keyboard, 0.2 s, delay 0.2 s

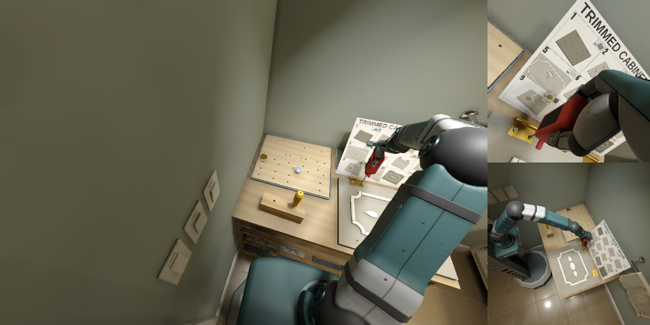R 569 621 505, 3 99 -13, 48 10 87, 37, tips 16 18 124, 19 69 125, 5 71 125. Base. Camera 816, 0 78 62, 100 0 0

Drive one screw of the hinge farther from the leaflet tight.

> a1 f1 x15
